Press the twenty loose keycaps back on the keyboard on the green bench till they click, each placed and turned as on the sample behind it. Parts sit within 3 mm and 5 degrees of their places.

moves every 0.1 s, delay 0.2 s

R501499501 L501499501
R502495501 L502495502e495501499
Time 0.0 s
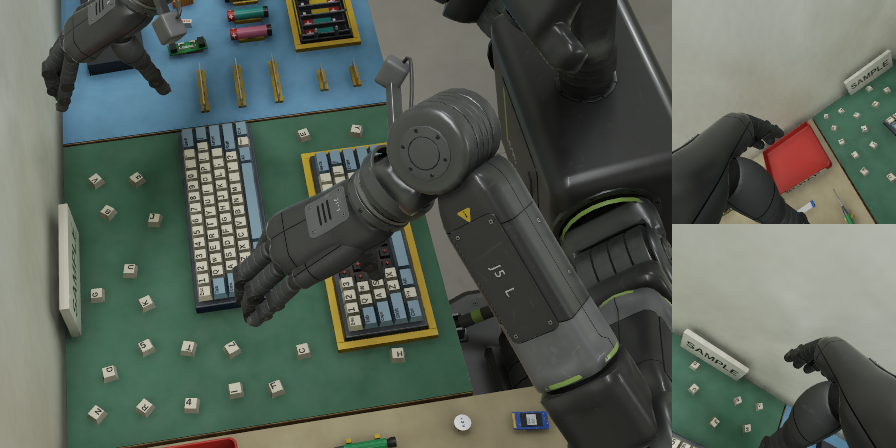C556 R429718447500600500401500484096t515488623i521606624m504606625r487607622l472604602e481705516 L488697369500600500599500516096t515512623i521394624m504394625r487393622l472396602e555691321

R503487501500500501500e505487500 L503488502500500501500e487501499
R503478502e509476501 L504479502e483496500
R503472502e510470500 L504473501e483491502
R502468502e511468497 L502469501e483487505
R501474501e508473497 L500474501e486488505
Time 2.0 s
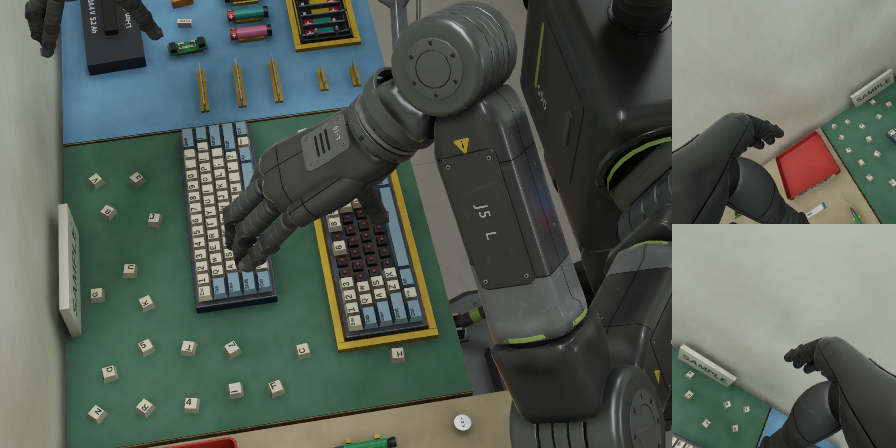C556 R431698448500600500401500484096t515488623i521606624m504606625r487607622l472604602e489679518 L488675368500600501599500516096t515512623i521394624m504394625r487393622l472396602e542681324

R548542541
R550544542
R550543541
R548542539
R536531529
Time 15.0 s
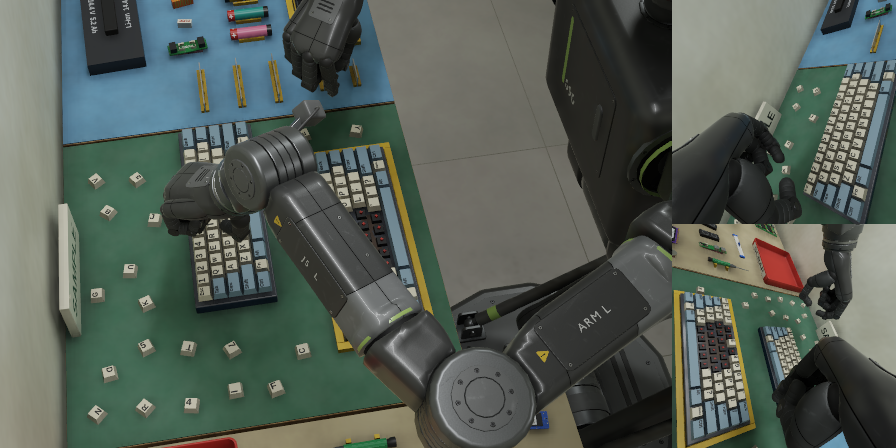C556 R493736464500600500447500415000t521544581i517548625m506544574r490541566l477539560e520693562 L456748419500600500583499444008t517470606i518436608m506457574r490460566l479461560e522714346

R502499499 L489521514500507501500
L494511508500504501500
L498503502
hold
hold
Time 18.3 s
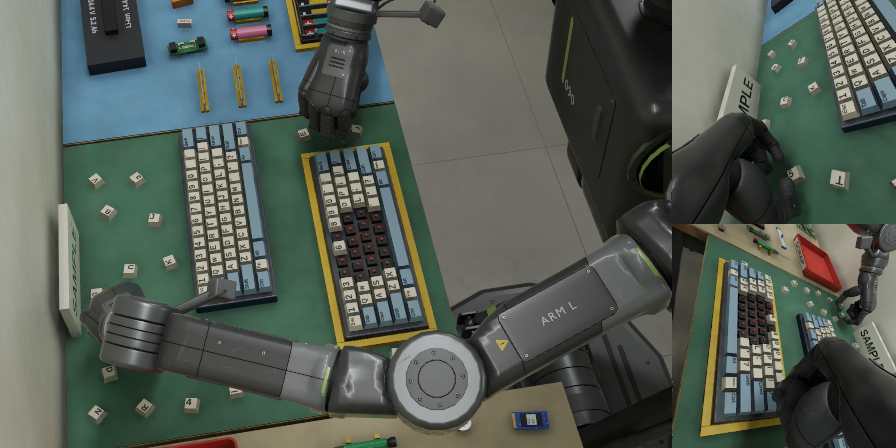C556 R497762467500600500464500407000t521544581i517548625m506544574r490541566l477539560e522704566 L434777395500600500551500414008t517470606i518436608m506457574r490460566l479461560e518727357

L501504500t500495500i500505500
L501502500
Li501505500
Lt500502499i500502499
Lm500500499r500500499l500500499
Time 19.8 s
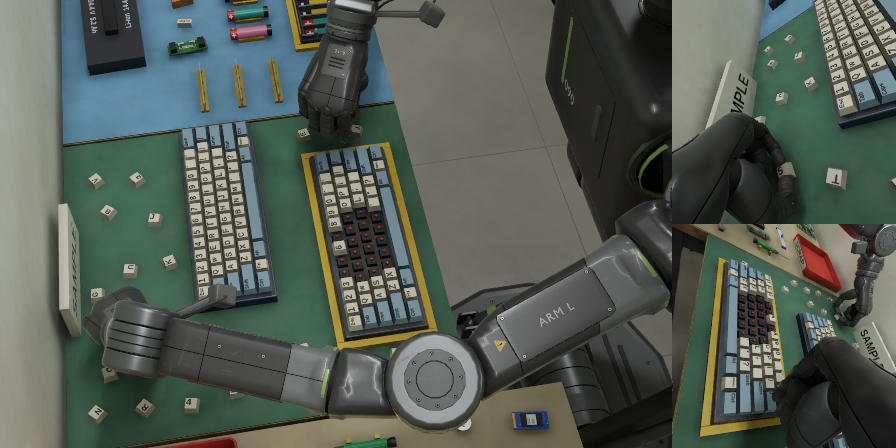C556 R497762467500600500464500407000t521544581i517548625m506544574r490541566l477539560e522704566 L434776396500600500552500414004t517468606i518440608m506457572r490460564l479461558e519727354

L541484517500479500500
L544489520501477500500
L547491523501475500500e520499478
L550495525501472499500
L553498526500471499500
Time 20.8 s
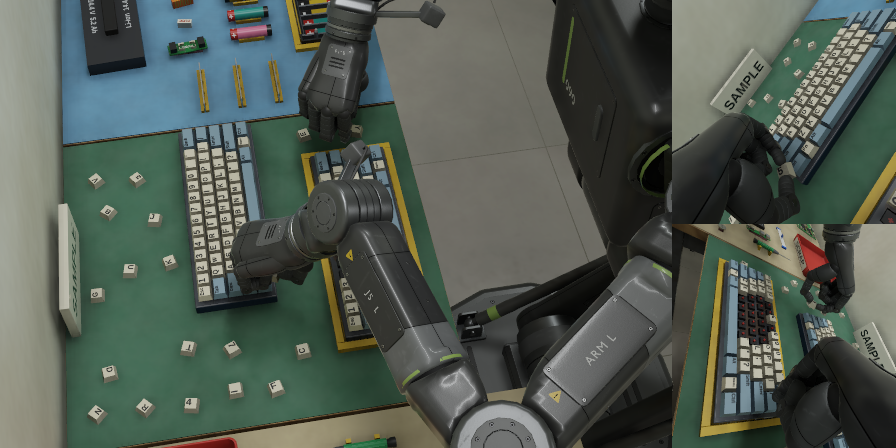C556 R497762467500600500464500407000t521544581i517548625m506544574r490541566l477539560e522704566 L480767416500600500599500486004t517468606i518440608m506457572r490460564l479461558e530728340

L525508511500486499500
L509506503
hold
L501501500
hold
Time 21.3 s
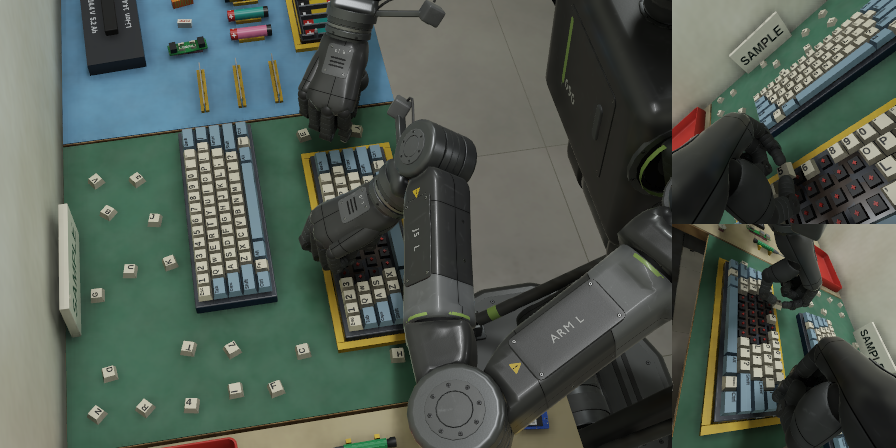C556 R497762467500600500464500407000t521544581i517548625m506544574r490541566l477539560e522704566 L495770423500600500599500516004t517468606i518440608m506457572r490460564l479461558e524732349

hold
hold
hold
L501504499
L501508499500499500500
L501510499
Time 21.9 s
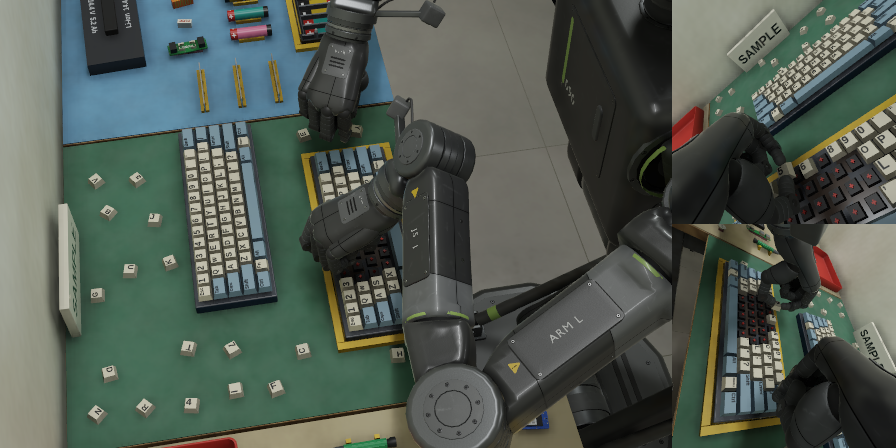C556 R497761467500600500464500407000t521544581i517548625m506544574r490541566l477539560e522704566 L495770424500600500599500516004t517468606i518440608m506457572r490460564l479461558e524732349

L500507499
L500504499
L501502499
L501501500i500501500
Lt500501500i500499500
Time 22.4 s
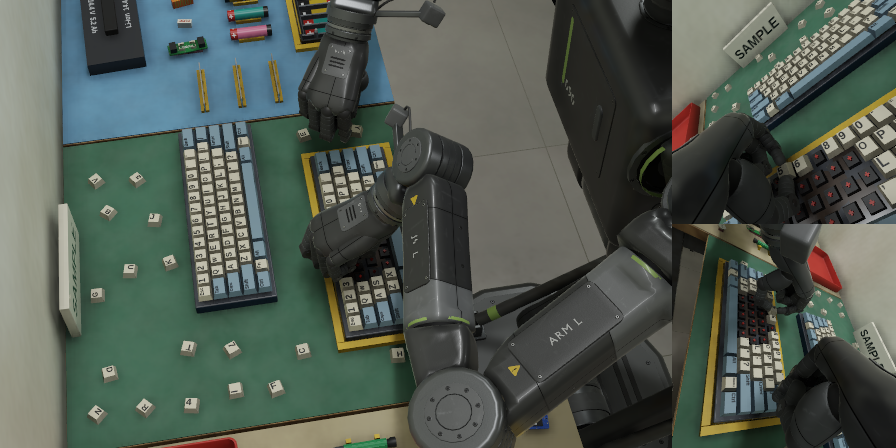C556 R497761467500600500464500407000t521544581i517548625m506544574r490541566l477539560e522704566 L495774423501600500599499516004t517468606i518440608m506457572r490460564l479461558e525735349

L501499500t500502500i500498500
L501498499t500503501i500497500
L501496499t500504501i499494500
L501493499t500501500i499498500m500500501r500500501l500500501
L500490499500499501500t501499499
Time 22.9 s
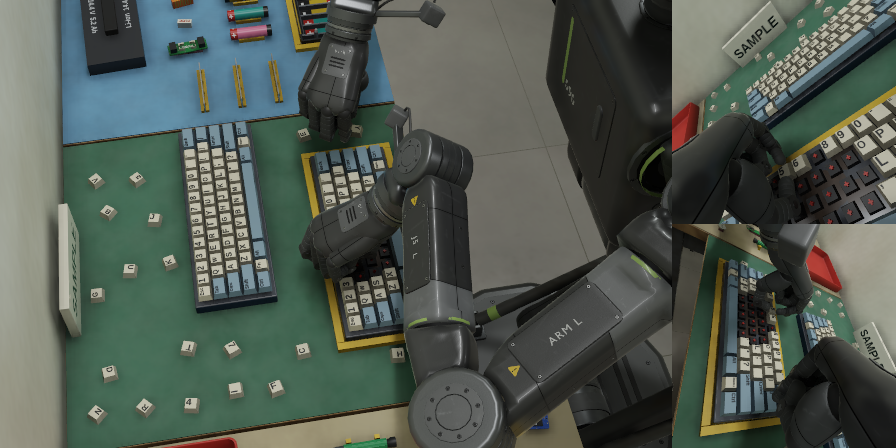C556 R497761467500600500464500407000t521544581i517548625m506544574r490541566l477539560e522704566 L495774423501600500599499516007t517470607i518438608m506457572r490460564l479461558e525734349

L496488497501497501500t500498499m500500502
L481486488504487501500r500500501
L464486477508476503500
L449489467511466505500i500500499e504499494
R501499497 L441493462512460507500e501500499
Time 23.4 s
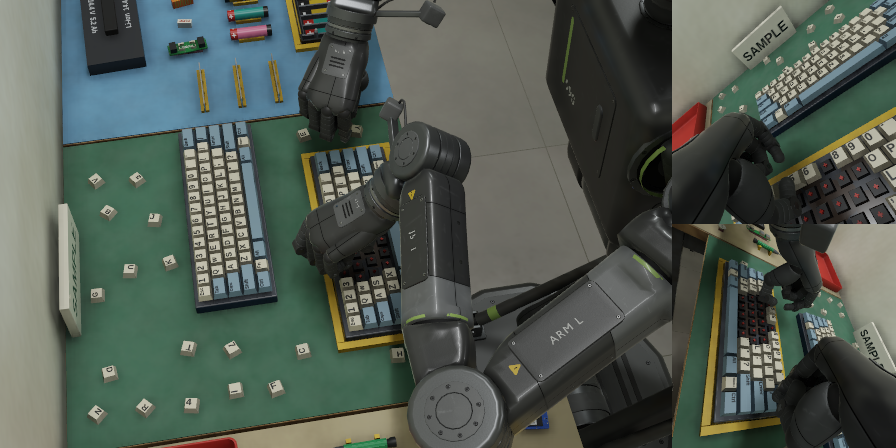C556 R497761467500600500464500407000t521544581i517548625m506544574r490541566l477539560e522704566 L490769421499600504596500528008t517470606i518436608m506457574r490460566l478461559e525733348

R500499489 L437495460511457510500e497503506
R500499477 L438498462510457512500e493505513
R499499454 L438499463508458513500e489505520
R499499434 L438501463506458514500e485503528
R499499424 L440504465504459515500e481501536
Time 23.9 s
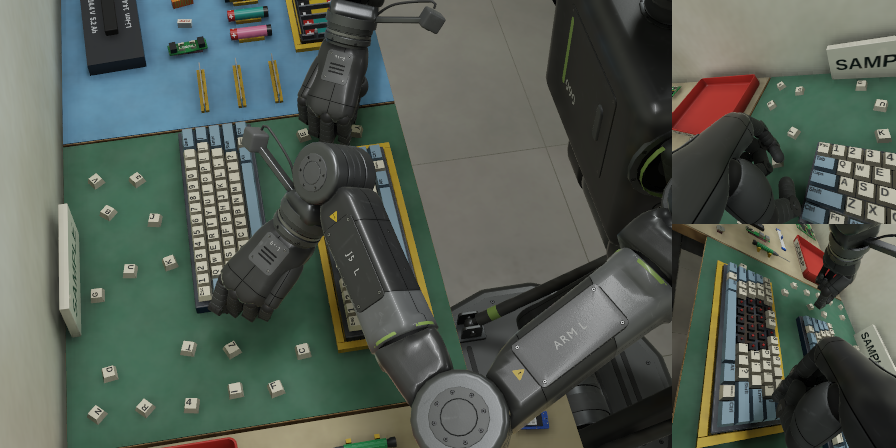C556 R496761461500600500464500407000t521544581i517548625m506544574r490541566l477539560e513703558 L459766403477596515555500584008t517470606i518436608m506457574r490460566l478461559e523734352

R499499426 L444507468502461515500e480498542
R500499443 L458511477500470512500
R501498462 L473513486499481508500
R501498481 L487510494499490504500
hold
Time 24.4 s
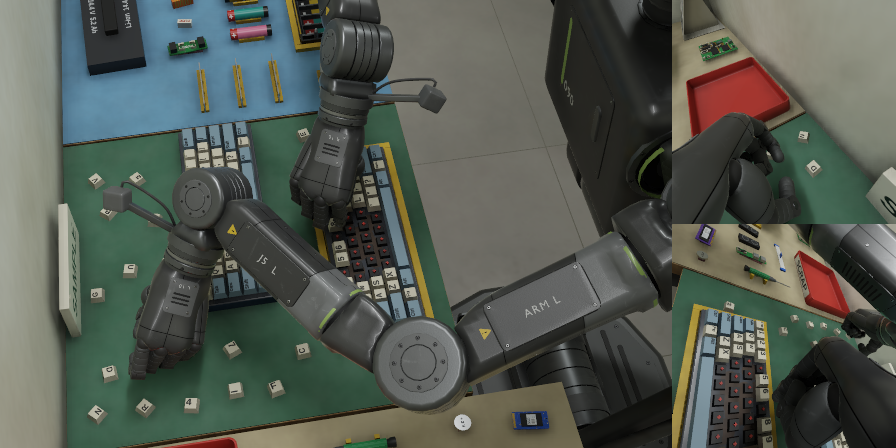C556 R495762428500600501464501407000t521544581i517548625m506544574r490541566l477539560e495703527 L430770388452588498495500600008t517470606i518436608m506457574r490460566l478461559e515734370

hold
L501499500
hold
hold
hold
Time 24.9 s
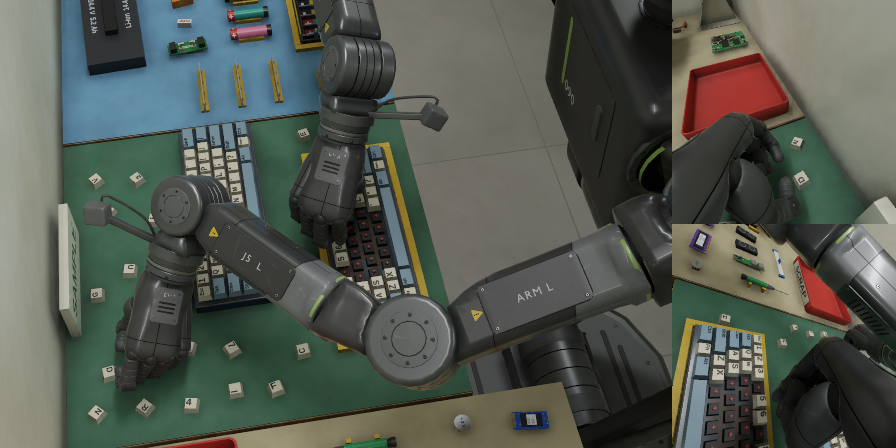C556 R495761425500600500464500407000t521544581i517548625m506544574r490541566l477539560e494703525 L428772387451587495490500599008t517470606i518436608m506457574r490460566l478461559e515734372

L501499501
R501499501
hold
hold
hold
R501508500 L497505500
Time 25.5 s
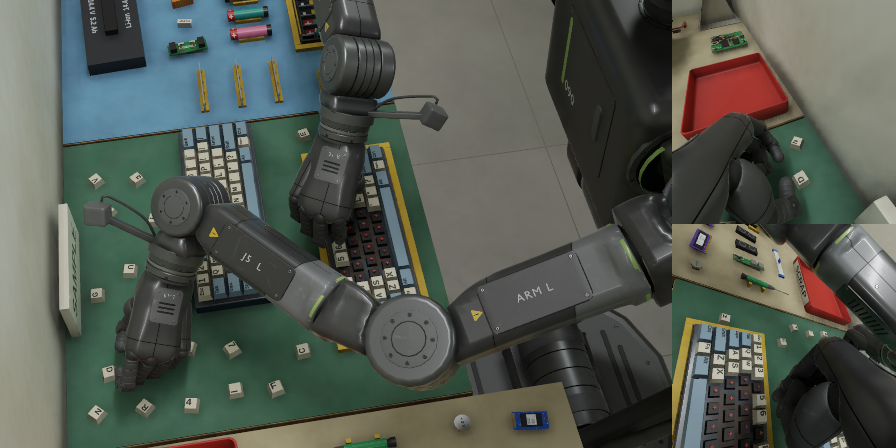C556 R495761425500600500464500407000t521544581i517548625m506544574r490541566l477539560e494703526 L428772387451587495490500599008t517470606i518436608m506457574r490460566l478461559e515734372

R501516500 L493512500
R501518500 L492516499
R500514500 L492514499500500501500
R501513500 L494510499
R502513500 L496507500t500498500i500503500
R502514500e499505498 L499503500t500495500i500505500
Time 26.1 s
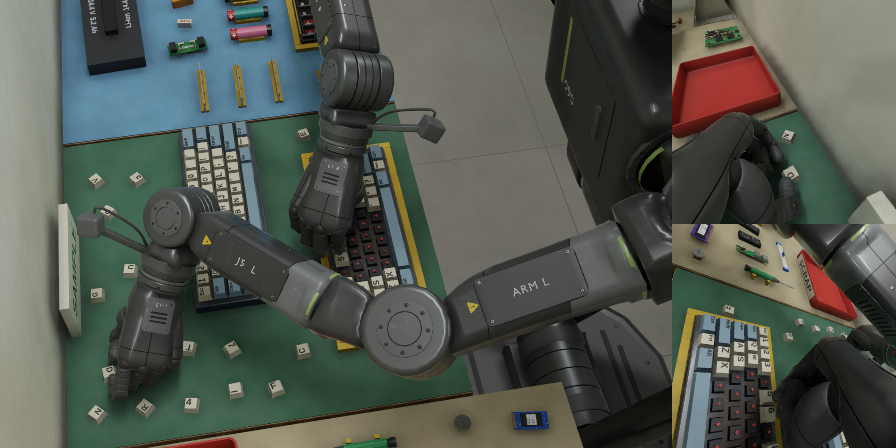C556 R494769425500600500464500407000t521544581i517548625m506544574r490541566l477539560e494708525 L424779386450587495490500599008t517470606i518436608m506457574r491460566l478461559e514736377

R503518501e499507498 L500502499
R503517503i499504501 Li500505500
R503516504i499505502 Lt500502499i500501499
R503508504i498508503 L500500500m500500499r500500499
R503499504i498509503 Lm500500498l501500499
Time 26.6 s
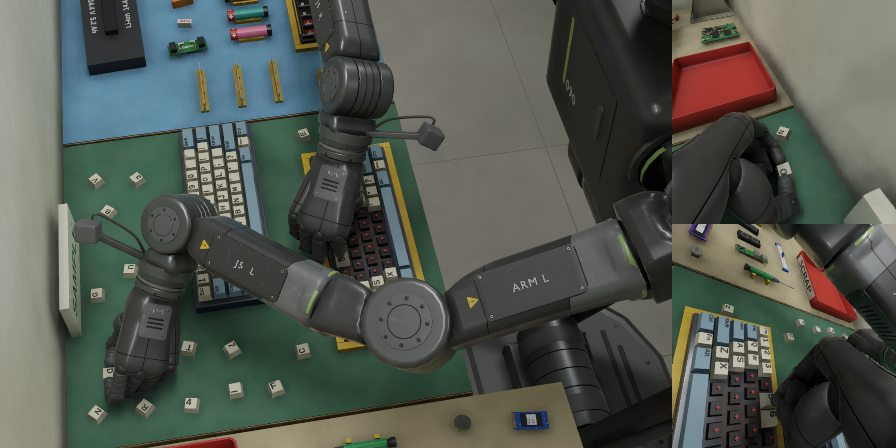C556 R494770424499600498464498407000t521543580i518542623m506544574r490541566l477539560e494708525 L423780386450586495490500599004t517467607i518439609m506457574r490460566l478461559e514736378

R503491503i499506502 Lt500499500i500501500r500500498
R502483503i499506502 L501496501
R502479510i500502501
R502481523i500499500 L502495500
R502488546 L501490499
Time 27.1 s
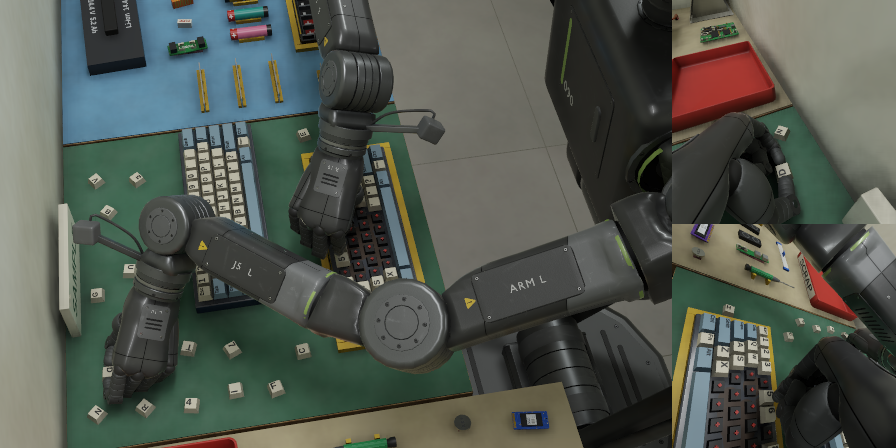C556 R494765426500600500464500407000t521544580i517549625m506544574r490541566l477539560e495705527 L423780387450587495490500599005t517468606i518439608m506457572r491460564l479461558e514736378

R503494566e532495566 L501484500500501500500
R503498578e546497577 L505476502500505500500
R504499575e553500571 L511471504500510500500
R504499554 L520475506500520500500e513498457
R503499532 L528483507500529500500e521502447
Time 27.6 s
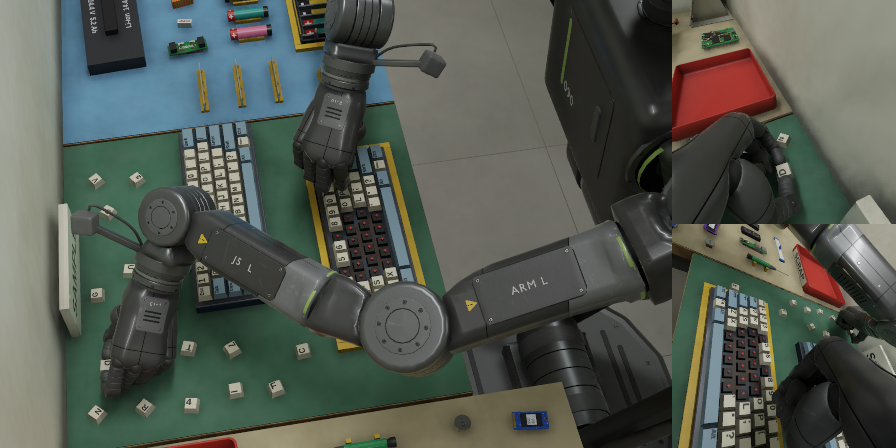C556 R496761454500600499464499407000t521544580i517547624m506544574r490541566l477539560e513703558 L424773387450587497494500600004t517468606i518439608m506457572r491460564l479461558e515734372

R501499515 L534490508500536500500e529504442
R500500507 L539494511501542500500e537504440
L544498515500548499500e543501441
L546499517500550499500e545496446
L546500518500550500500e544492453
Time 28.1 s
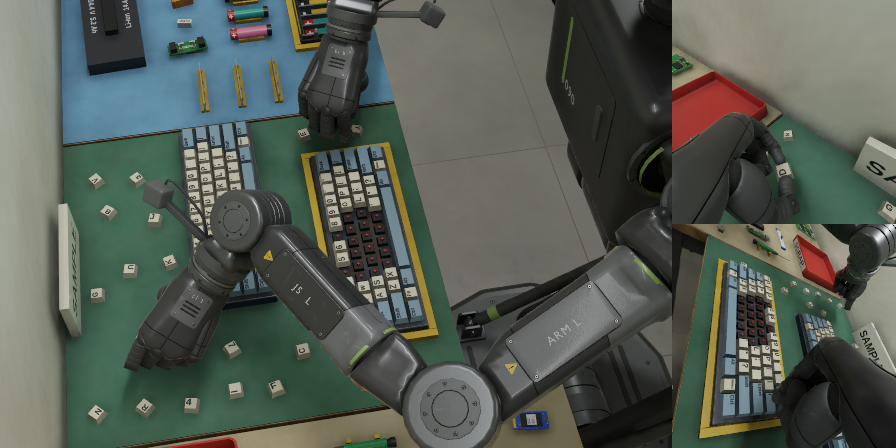C556 R497762467500600500464500407000t521544580i517547624m506544574r490541566l477539560e522703566 L440766393456587525549500587004t517468606i518439608m506457572r491460564l479461558e530735343

L545500519501551500500e541488460
L544500519501551499500
L542499518501550499500
L541498518501548500500e516482485
L539498518501546500500e507485492
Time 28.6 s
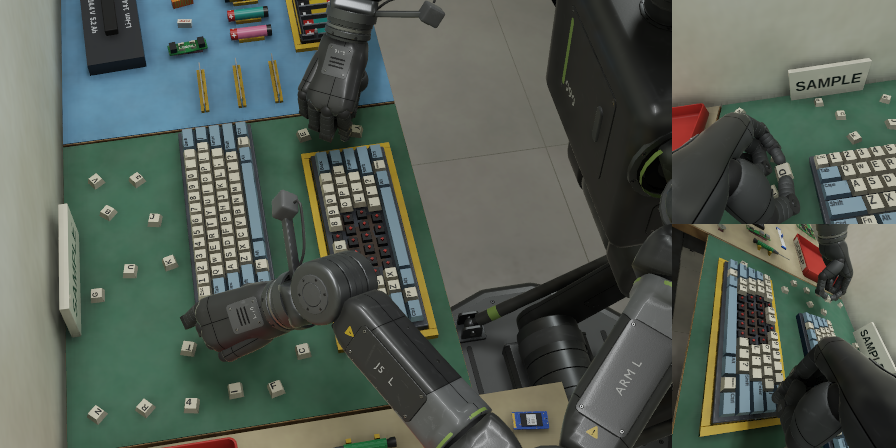C556 R497761467500600500464500407000t521544580i517547624m506544574r490541566l477539560e522703566 L464767403492587548598499518004t517468606i518439608m506457572r491460564l479461558e547729325

L538498519501546500500
L540498521501548500500
L541499522501550500500
L544499523501551500500
L543499523501550499500
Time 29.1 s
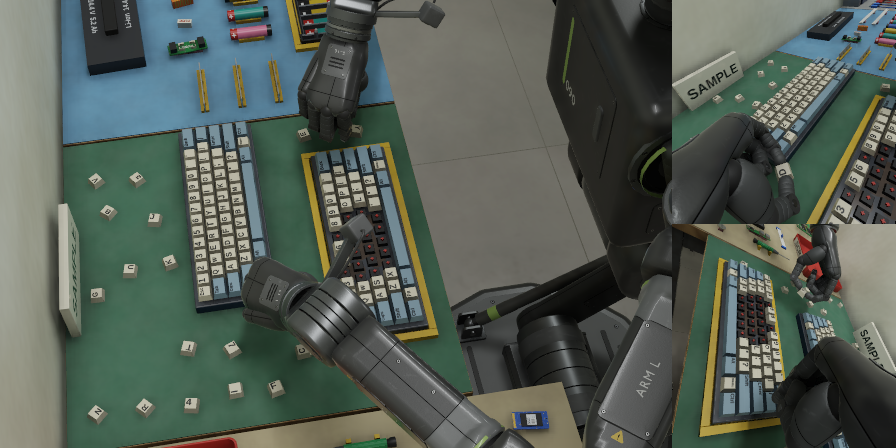C556 R497762467500600500464500407000t521544580i517547624m506544574r490541566l477539560e522703566 L486767411530587539581499441004t517468606i518439608m506457572r491460564l479461558e546727325

L538501521501543499500e473507523
L531504517501535499500
L519505510500521500500
L509505504500509500500
hold
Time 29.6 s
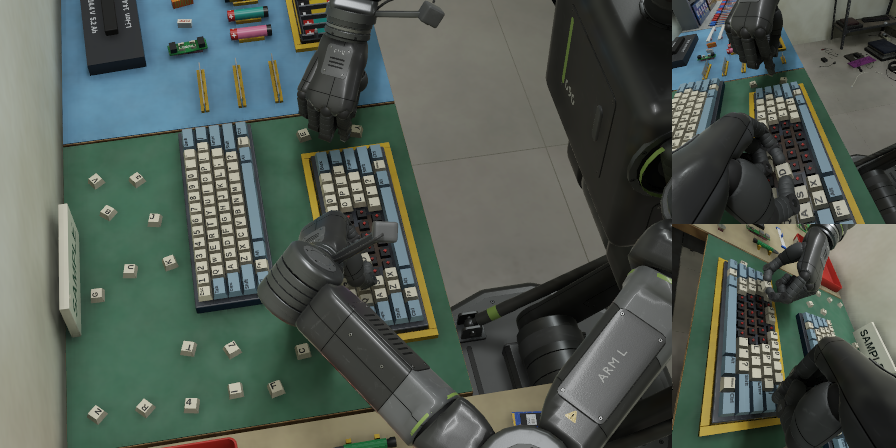C556 R497762467500600500464500407000t521544580i517547624m506544574r490541566l477539560e522703566 L505768420549587510520500402004t517468606i518439608m506457572r491460564l479461558e536731334

hold
L500500500500500500500
hold
L501499500
L502502499
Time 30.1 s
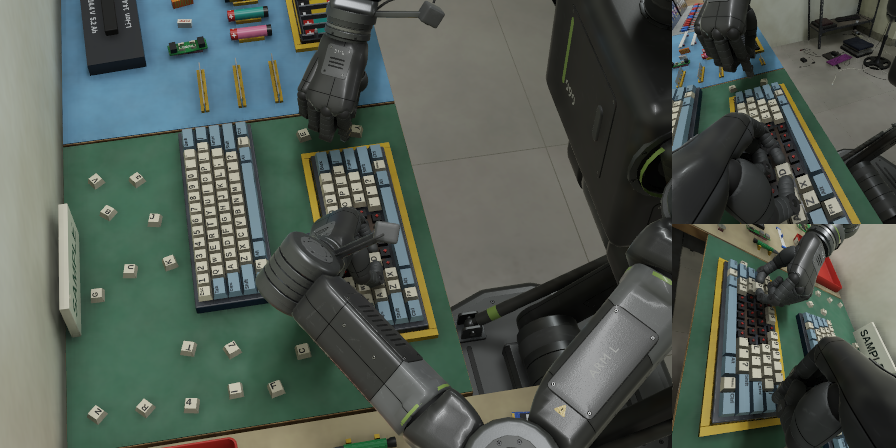C556 R497762467500600500464500407000t521544580i517547624m506544574r490541566l477539560e522703566 L506769420549587508515500401004t517468606i518439608m506457572r491460564l479461558e535732335

L502507499
L502510500
L501509500
L501506500
hold
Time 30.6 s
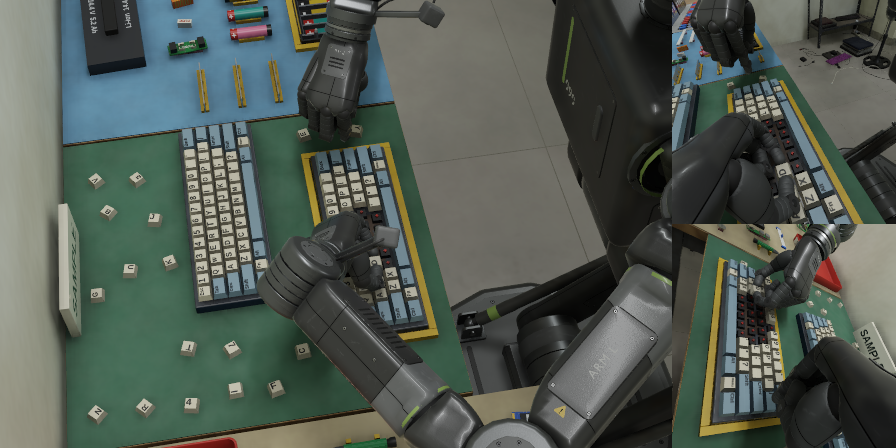C556 R497762467500600500464500407000t521544580i517547624m506544574r490541566l477539560e522703566 L507772420549587508516500401004t517468606i518439608m506457572r491460564l479461558e536733335

L501501500
Li500501500
Lt500501500i500499500
Lt500502501i500498500
L501498500t500504501i500497500
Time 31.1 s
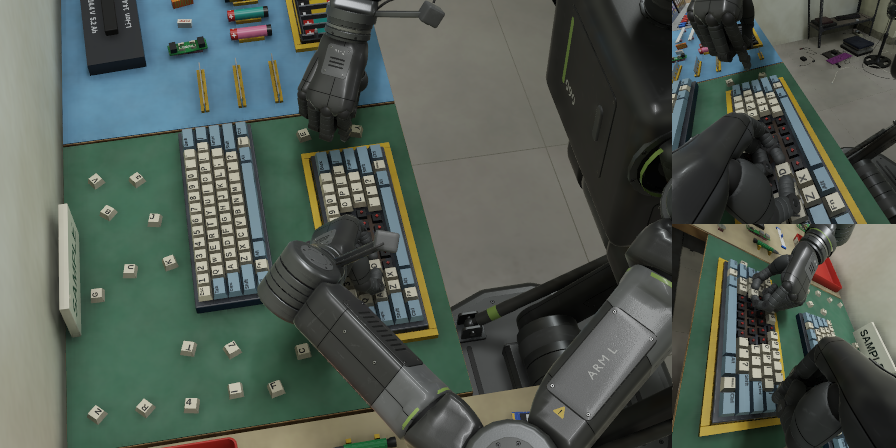C556 R497762467500600500464500407000t521544580i517547624m506544574r490541566l477539560e522703566 L507773420549587508516500401004t518468606i518439608m506457572r491460564l479461558e536734335

L501496500t499504501i499496500
L501493499t499502500i500499500
L500490498500499501500t500499500m500500501r500500501l500500501
R502498496 L488487493499492503500
R503498490 L470487484498480508500m500500502r500500502
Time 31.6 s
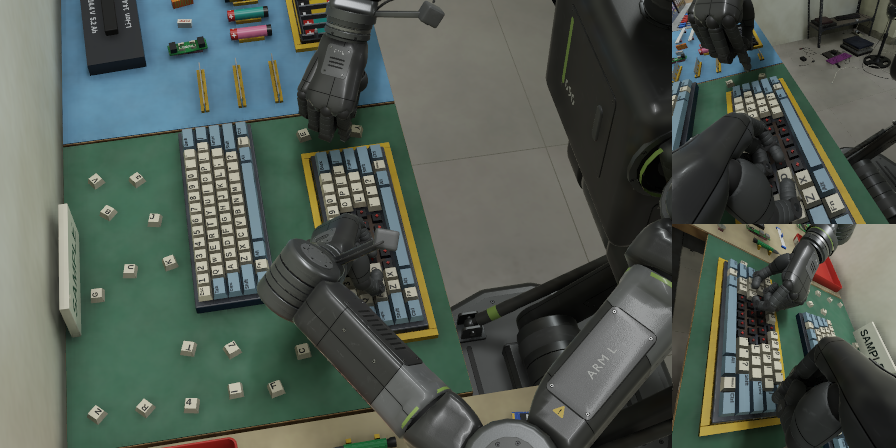C556 R497762467500600500464500407000t521544580i517547624m506544574r490541566l477539560e522703566 L507772420549587508516500401010t517471607i518436608m506457572r491460564l479461558e536733335

R506499475 L451487475495469512500l500500501e514481482
R510500455 L439490469493461515500e513479483
R513499440 L434493467490457515500
R514500434 L432497467488456514500
R514499433 L432499470485456512500
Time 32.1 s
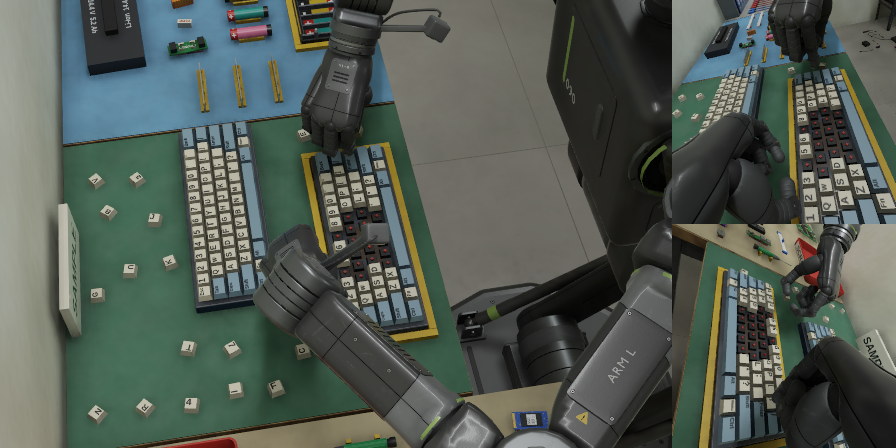C556 R499761454500600500464500407000t521544580i517547624m506544574r490541566l477539560e508702552 L484767411527595518558499419008t518470607i518436608m506457574r491460566l479461560e541725328

R514499435e468500428 L431501471484456510500
R512498448 L442505477485463508500
R508498465 L458510484489474505500
R505499483 L478510492493485503500
R503499494 L491506498
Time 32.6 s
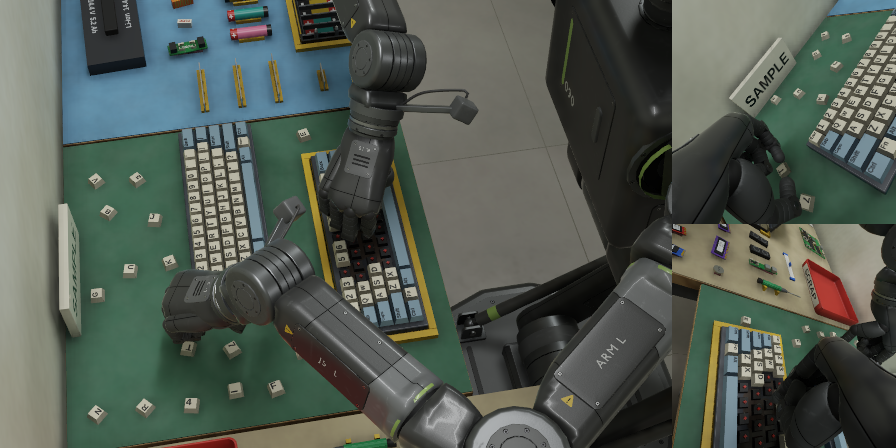C556 R504761423500600501464501407000t521544580i517547624m506544574r490541566l477539560e493703521 L451769396502600504597499476008t518470607i518436608m506457574r491460566l479461560e531721336

hold
hold
hold
hold
hold
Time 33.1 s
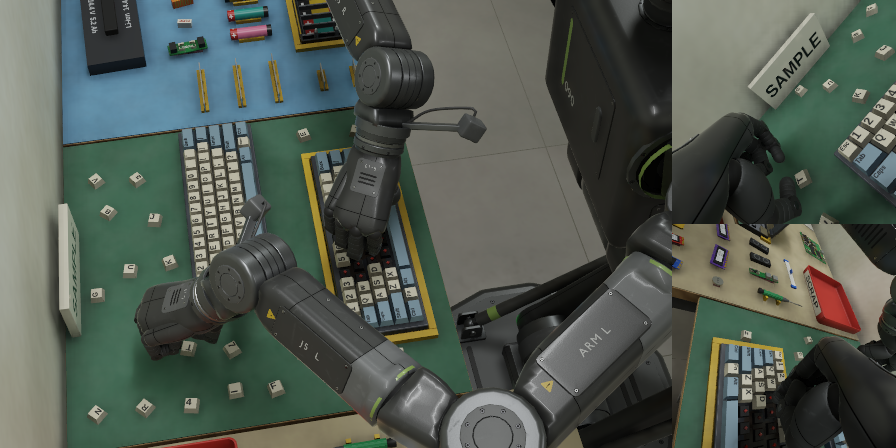C556 R505761420500600500464500407000t521544580i517547624m506544574r490541566l477539560e493703519 L447771395499600500599501484008t518470607i518436608m506457574r491460566l479461560e530722337

hold
L501499502
hold
L501499501
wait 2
R501508501 L501506500e499500501
R501516501 L501513500
R501518501 L501518500
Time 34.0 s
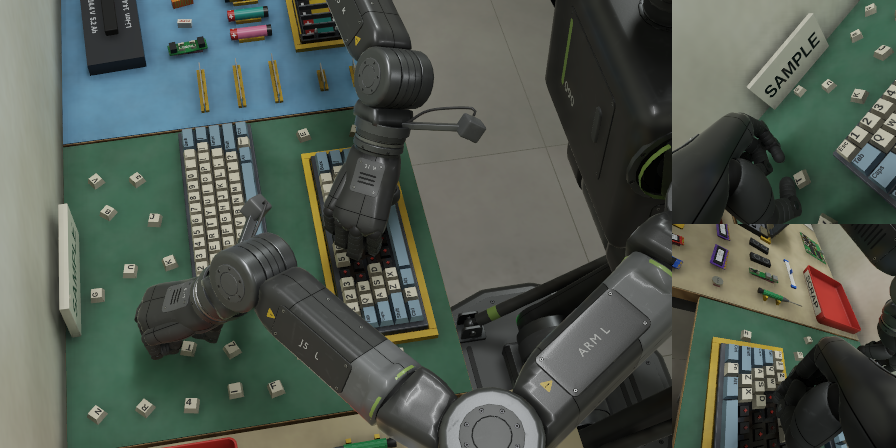C556 R505762421500600500464500407000t521544580i517547624m506544574r490541566l477539560e493704519 L447771395499600500599501484008t518470607i518436608m506457574r491460566l479461560e530722337

R501514501 L501517501
R501512501 L501514501
R501513501 L501508501500500500500t500498500i500504500
R501514501 L501504501t500495500i500506500
R502517502i500502501 L501502500
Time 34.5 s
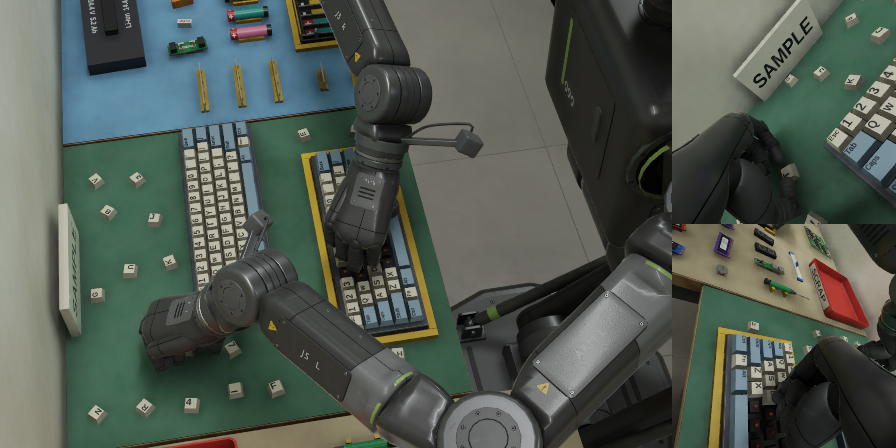C556 R505769420500600500464499407000t521544580i518545624m506544574r490541566l477539560e492709519 L447779395500600500599500484008t518470607i518436608m506457574r491460566l479461560e530725338

R502517503i499505502 L500501500i501506499
R503515504i499507503 Lt500501499i500502498
R503508505i498509503 Lm500499499r499500499l500500499
R503499505i499508503e500494500 Lm500499498
R503491504i498509503 Li500501500r500500498
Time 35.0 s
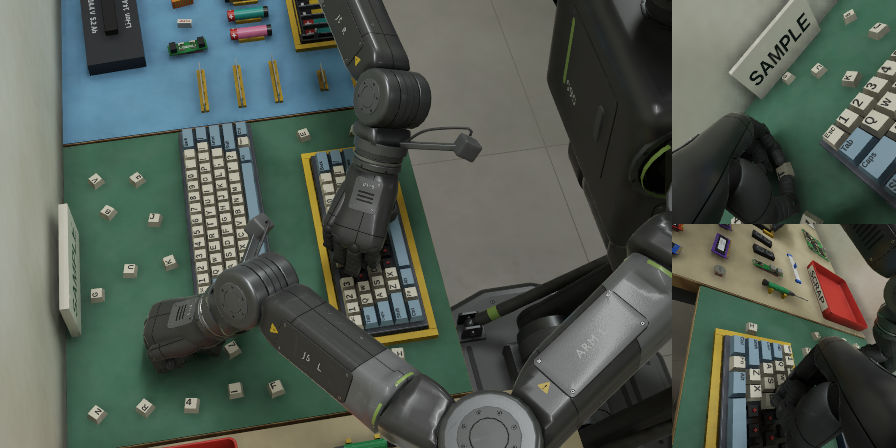C556 R504769420499600498464498407000t521544580i518542622m506544574r490541566l477539560e492710519 L447781395500600500599500484004t517468607i518441608m506457574r491460566l479461560e530726338

R502483503i499507502 L501497500m500500499l500499499
R500479507i500501500 L501496501
R498482517i500498500 L501494501
R494488536 L501490501
R490494553e520494558 L502484502500501500500
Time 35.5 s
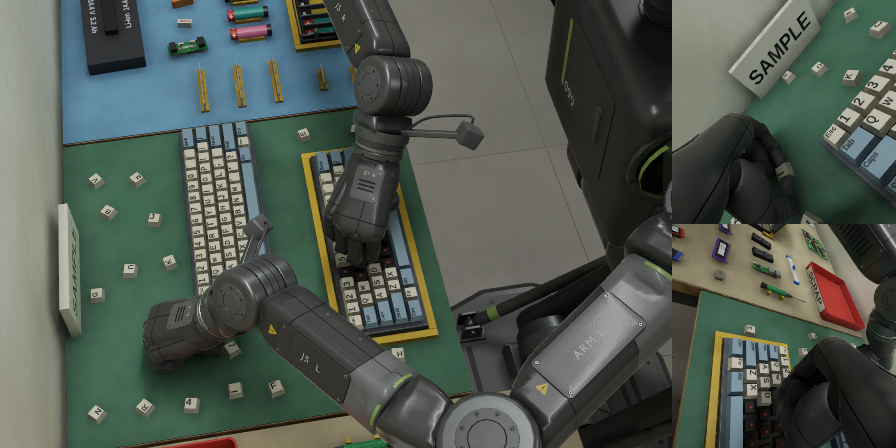C556 R505764422500600500464500407000t521544580i517548624m506544574r490541566l477539560e493704523 L447780395500600500599500484005t518469607i518440608m506456572r490460564l478460558e530725338

R487497565e531495571 L508476506500505500500
R487498568i500499500e540497572 L518471513500512500500
R488499567e546499566 L536472523500524500500
R490500562i500499500 L553481533500535499500
R492499544 L562489539500542500500e513495487
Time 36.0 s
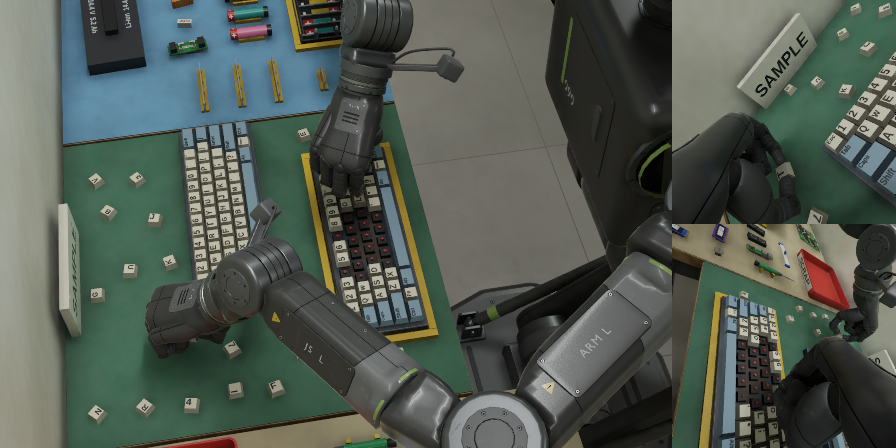C556 R499761451500600499464499407000t521544580i517548625m506544574r490541566l477539560e510702555 L451770398499600500596501473005t518469607i518440608m506456572r490460564l478460558e532720334

R495499525 L563495541500545500500
R497500510 L564500541500545499500
R499500503 L564501541500544499500
L558503537501540499500
L548506531501533499500
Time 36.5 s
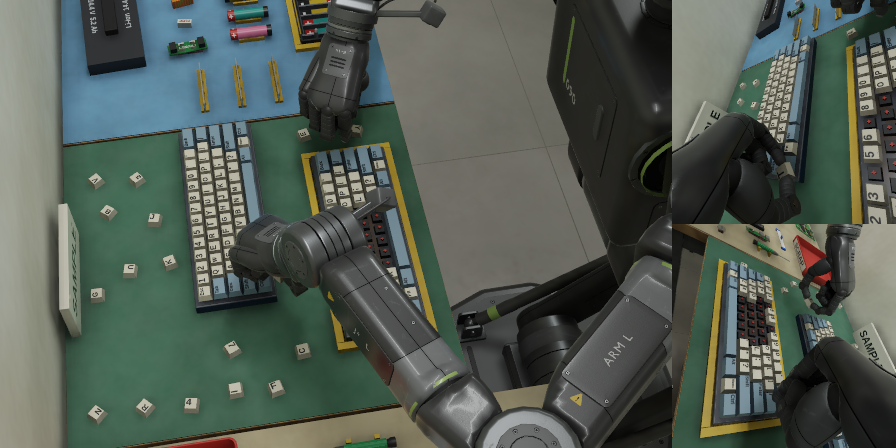C556 R497761467500600500464500407000t521544580i517548624m506544574r490541566l477539560e522703566 L483766417499600499553500415005t518469607i518440608m506456572r490460564l478460558e536720331

L531508520501522499500e493505507
L514508509500510499500
L503505501
hold
L501500499
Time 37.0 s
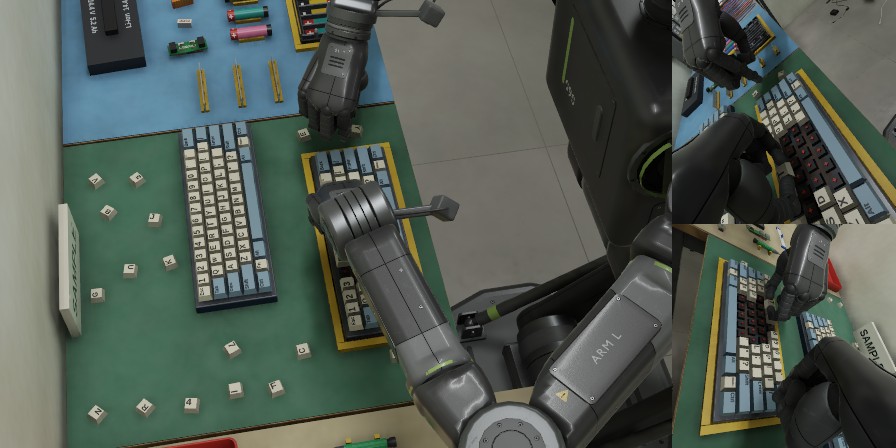C556 R497761467500600500464500407000t521544580i517548624m506544574r490541566l477539560e522703566 L499770428500600500515500401005t518469607i518440608m506456572r490460564l478460558e534722334

hold
hold
L501499500
hold
L501499499
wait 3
L501504500
L502509500
L502511499
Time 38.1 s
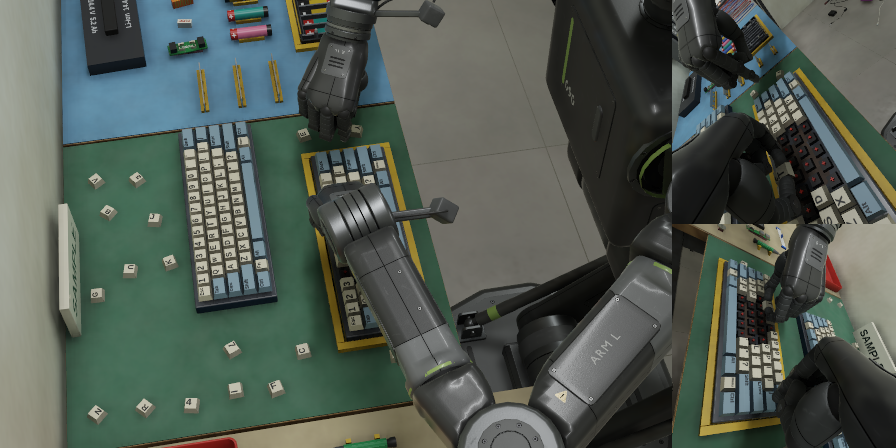C556 R497761467500600500464500407000t521544580i517548624m506544574r490541566l477539560e522703566 L499770427500600500516500401005t518469607i518440608m506456572r490460564l478460558e534723333

L501508499
L501504499
L501502500
Li500501500
L501500500t500501500i500499500
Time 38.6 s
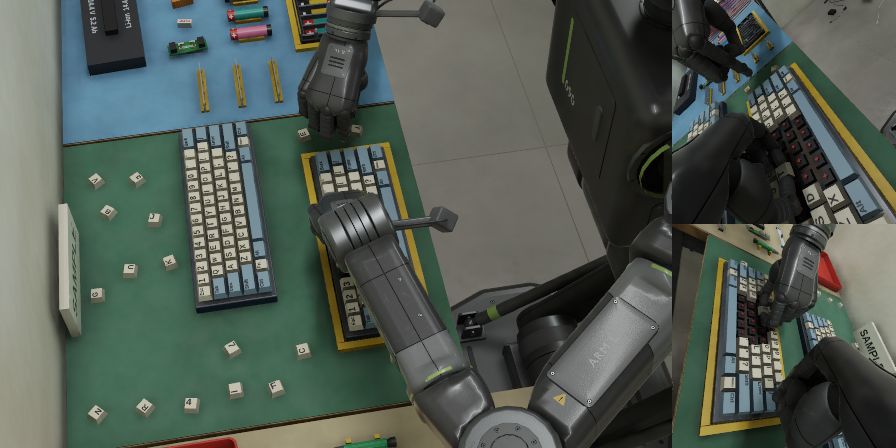C556 R497761467500600500464500407000t521544580i517548624m506544574r490541566l477539560e522703566 L500774427500600500516500401005t518469607i518440608m506456572r490460564l478460558e534725333

Lt500502500i500498500
L501498500t500503500i500497500
L501496500t500504500i499494500
L500493500t500501500i500497500m500500501r500500501l500500501
L499490499t500498500i500499499m500500502
